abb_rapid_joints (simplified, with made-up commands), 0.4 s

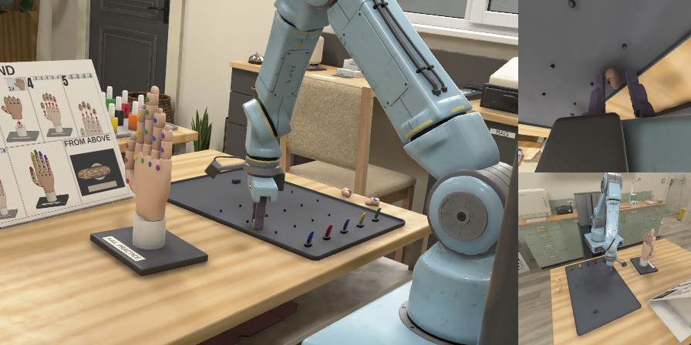R joints -1 40 -16 114 13 34 93, 515 -93 24, 0 0 -100, -73 68 0, 28. Torso joints 502. Base. Camera -269 901 466, 60 -75 -27, -76 -64 10
MoveAbsJ [-0.6,39.5,-16.3,114.4,13.1,33.7,93.1], v10, fine, tool0;
g_MoveTo 27.6;
Set_torso [501.8];
Set_base [0.0,0.0,0.0];

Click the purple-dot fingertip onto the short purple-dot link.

MoveAbsJ [-0.7,39.6,-16.1,114.8,13.5,33.1,93.3], v10, fine, tool0;
g_MoveTo 0.0;
Set_base [0.0,-0.1,0.0];
